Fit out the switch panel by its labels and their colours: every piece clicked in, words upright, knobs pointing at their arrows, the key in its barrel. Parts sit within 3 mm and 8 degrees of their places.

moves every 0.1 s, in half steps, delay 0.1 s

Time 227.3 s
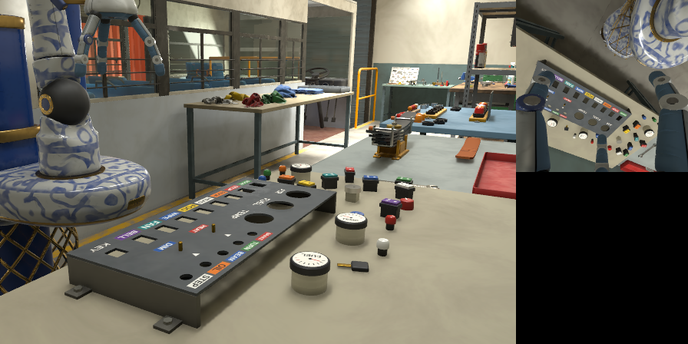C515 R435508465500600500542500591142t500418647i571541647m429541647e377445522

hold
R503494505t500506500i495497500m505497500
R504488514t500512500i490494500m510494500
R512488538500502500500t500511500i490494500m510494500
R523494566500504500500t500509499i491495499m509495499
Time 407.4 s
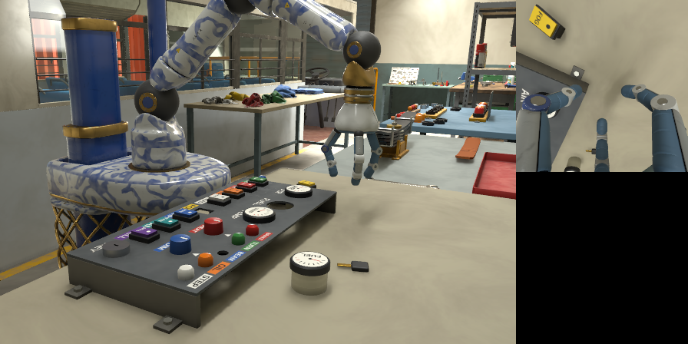C515 R554562484499600500585501447066t500458647i535521647m464521647e492467525

R550512508
R528518505
R513512501
R503504500
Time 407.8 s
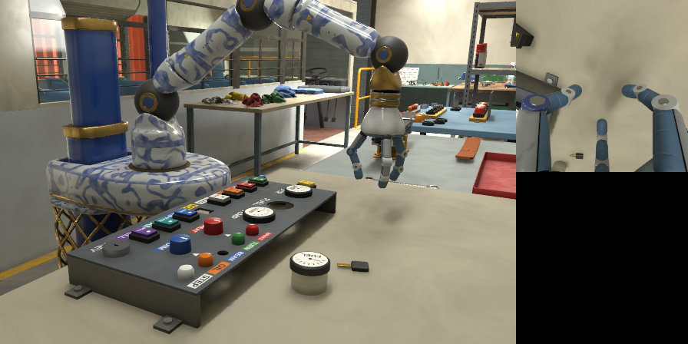C515 R566565486499600500585501447067t500458647i536521647m464521647e499475524

R500500500
hold
hold
B500496500
B500488500
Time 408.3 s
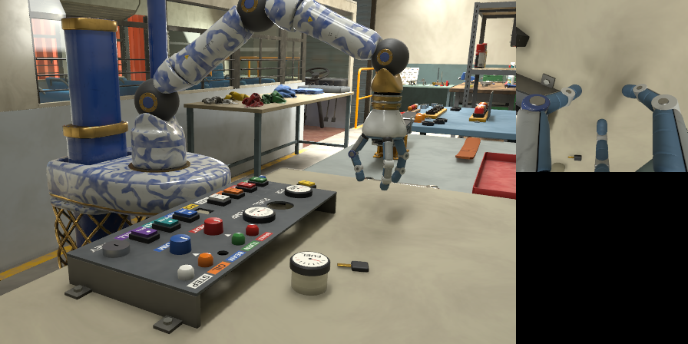C515 R566565486500600500585500447067t500458647i536521647m464521647e499476524

B500479500
B500471500
B500463500
B500457500
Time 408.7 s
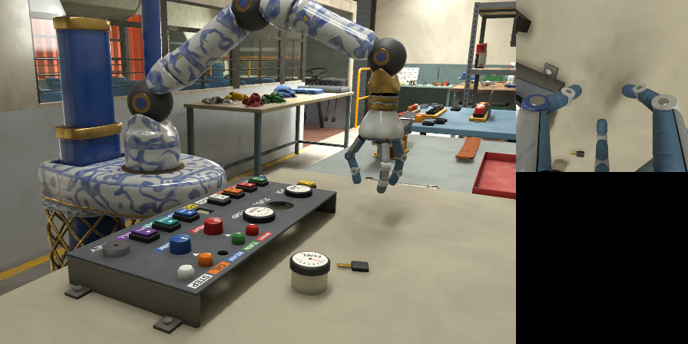C515 R563565481500600500585500447067t500458647i536521647m464521647e495476517

B500451500
B500446500
B500441500
B499439500
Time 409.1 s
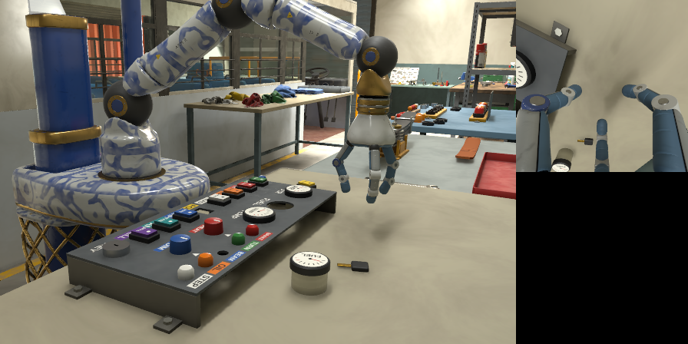C515 R553565461500600500585500447067t500458647i536521647m464521647e486476499

B499438500
B500437500
B500438500
B500440500
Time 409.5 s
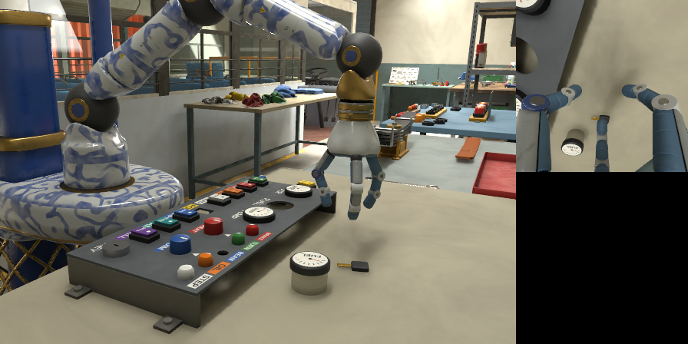C515 R540565438500600500585500447067t500458647i536521647m464521647e473476476

B500443501
B500447501
B500454500
B500460500
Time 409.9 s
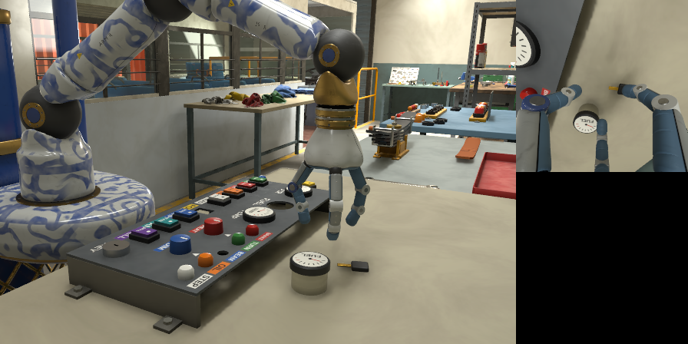C515 R528565416500600500585500447067t500458647i536521647m464521647e461476455

B500467500
B500475500
B500483500
B500492500
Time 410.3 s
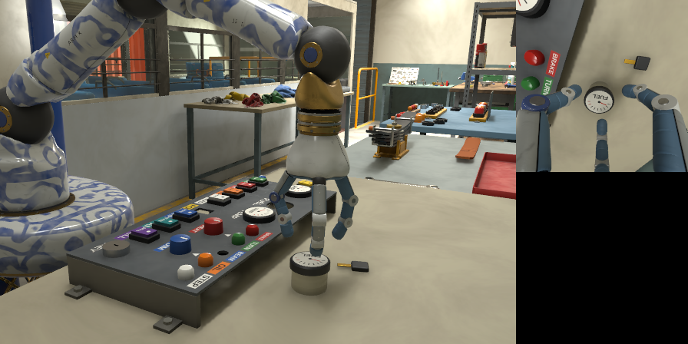C515 R521565403500600500585500447067t500458647i536521647m464521647e454476442

hold
hold
R499502496
R497506490
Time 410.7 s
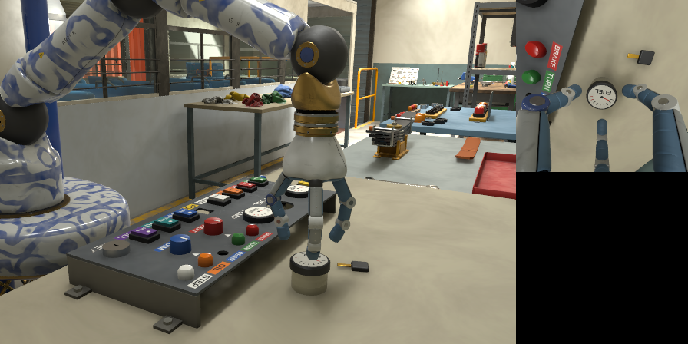C515 R520565402500600500585500447067t500458647i536521647m464521647e453476440

R497512490
R498516494
R498524497
R499528498t500503500i497498500m503498500
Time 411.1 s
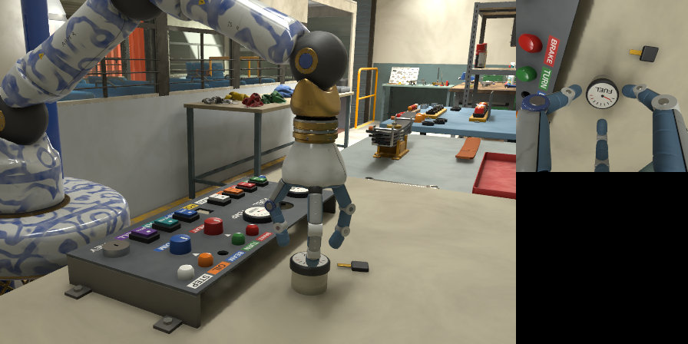C515 R520567400500600500585500447067t500458647i536521647m464521647e454477439

R500526500t500505500i496497500m504497500
R500516500t500505500i496497500m504497500
R500508500t500505500i495497500m505497500
Rt500505500i495497500m505498500
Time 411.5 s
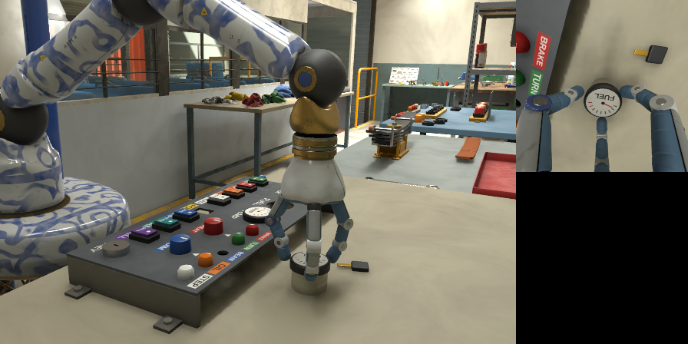C515 R520573400500600500585500447059t500462647i533519647m467519647e455478438

Rt500505500i500501500m505498500
Rt500501500i499499500m501500500
R500496500t500504498i494496498m505497498
R498482501t500507498i489492497m509494497
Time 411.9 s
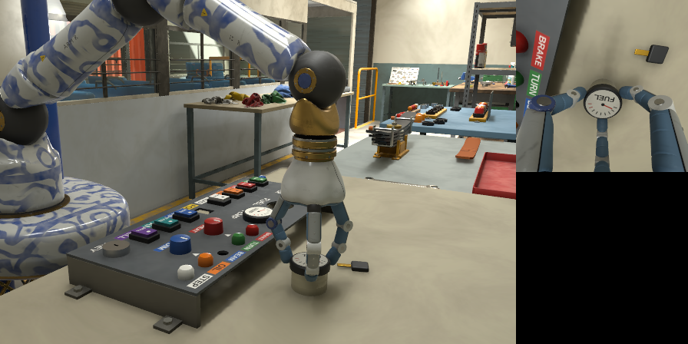C515 R520573400500600500585500447054t500465647i532519647m470518647e455479438

R499464506500498500500t500510497i487492496m512493496
R497438520500486500500
R495422541500468500500
R489426574500446500500
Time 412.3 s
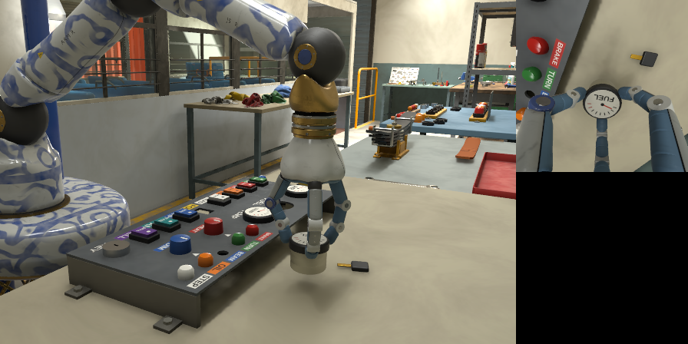C515 R519563403500600500588500453052t500466646i530518647m471517646e453475439

R484442605500428500500
R483464625500420503500
R482482630500420503500
R484496632501418502500
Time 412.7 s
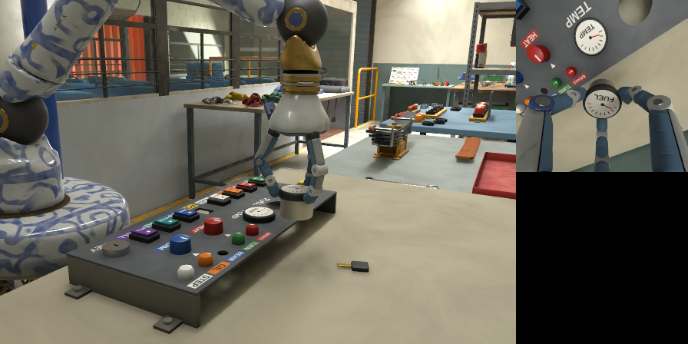C515 R516553426500600499600500504052t500466646i530518647m471517646e443464448

R482502630501420502500
R484508619501430502500
R486516601501442502500
R492526565503464500500
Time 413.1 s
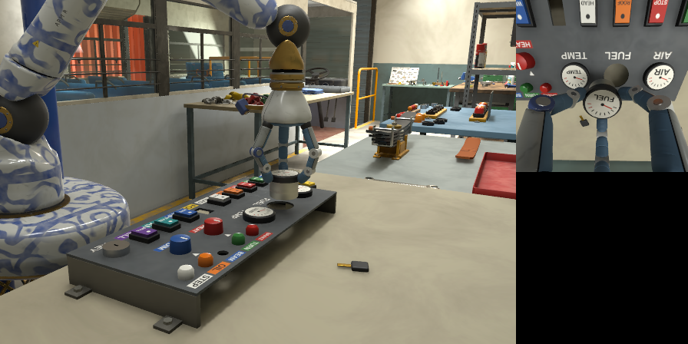C515 R512554452500600499582500557052t500466646i530518647m471517646e437459455

R496530532503484500500
R498520511
R500506503500500500500
hold
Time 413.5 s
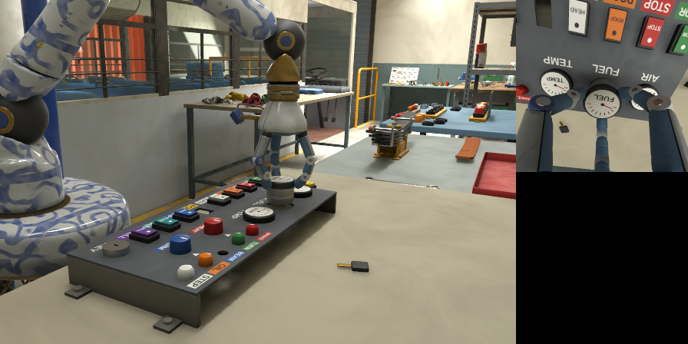C515 R511559459500600500575500566052t500466646i530518647m471517646e438460457

hold
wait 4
Ri488491496
R499498498
hold
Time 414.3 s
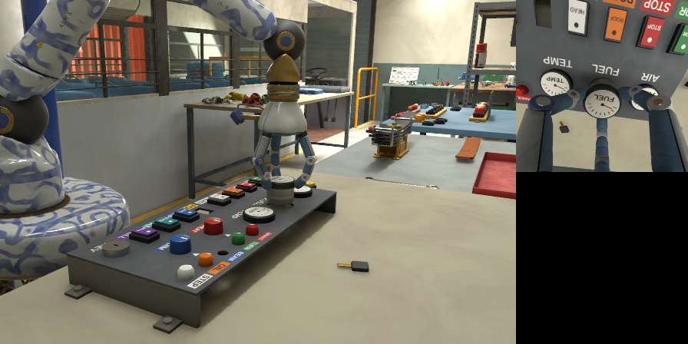C515 R511559459500600500575500566052t500466646i530518647m471517646e438460457

hold
hold
R500502497502498499500
R500506497
R499508498502498499500
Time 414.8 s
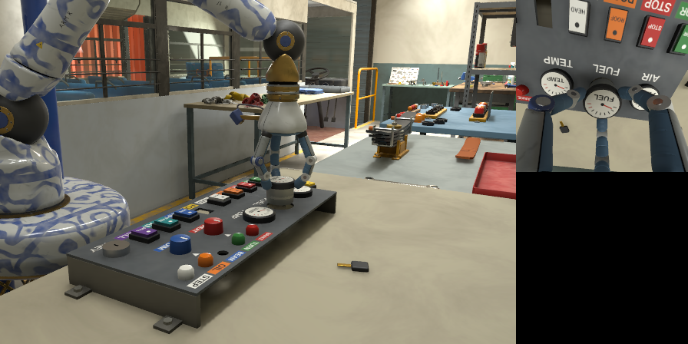C515 R511559459500600500575500566052t500466646i530517647m472517646e438460457

R499508498
R499510498
R500510500
hold
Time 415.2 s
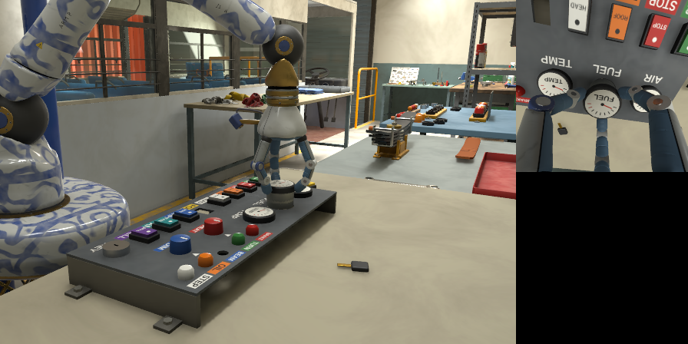C515 R511561458501600501574499567052t500466646i530517647m472517646e439460456

hold
hold
R500506500
R500512500
R500518500
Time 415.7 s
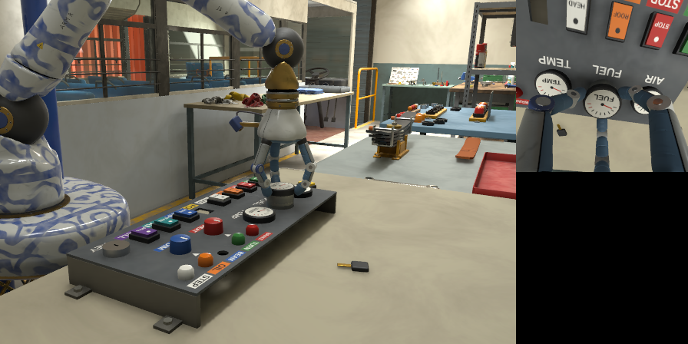C515 R511563459501600501574499567052t500466646i530517647m472517646e439461456

R500518500i488492496m510493497
R500516500
R500512500t500507498i491494497m508495497
Rt500502499i497498499m503498499
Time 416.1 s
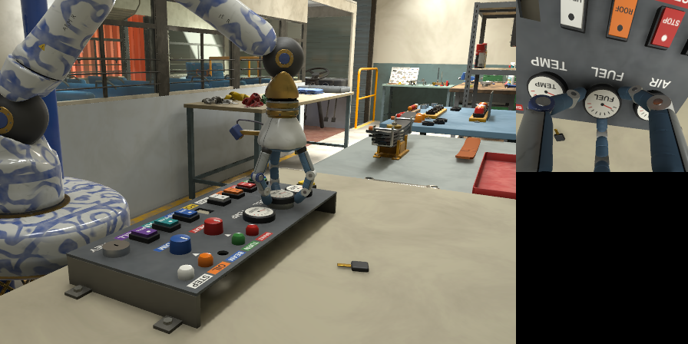C515 R512567459501600501574499567052t500466646i530517647m471516646e441462456

Rt500499500i501500500m500501500
Rt500499500i501501500m499501500
Rt500499500i501501500m498501500
Rt500498500i502501500m498501500
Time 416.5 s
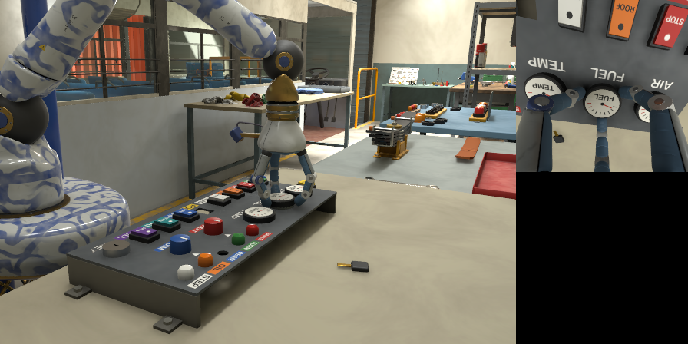C515 R512567459501600501574499567055t500464647i532518647m470517647e441462456

Rt500498500i502501500m498501500
Rm497502500
hold
R500492500
R500482500t500503500i497499500m503498500
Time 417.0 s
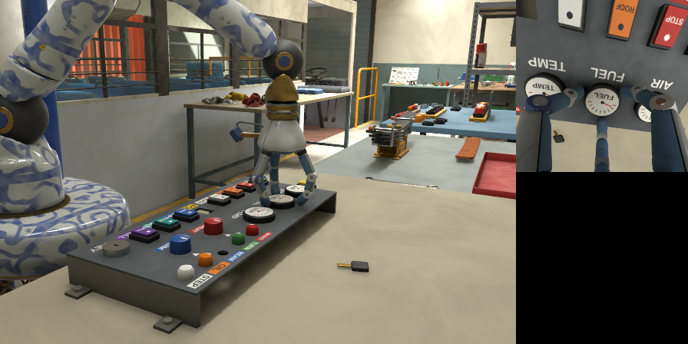C515 R512567459501600501574499567061t500462647i534519647m467519647e441462456

R498480501498500501500t500508500i492496500m508495500
R498482504t500512500i489494500m510494500
R498488504498500501500t500512500i489494500m511494500
Rt500501499i498498499m502499499
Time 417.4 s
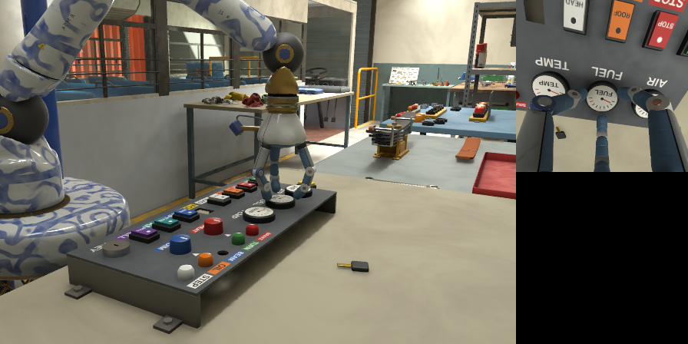C515 R511564459500600500574500567046t500469647i527516647m473516647e440461457

R500500500t500505498i493496497m507496497
Rt500504500i496497500m504498500
R500502500t500503501i497498501m502499501
R500504500t500502501i498499501m501499501
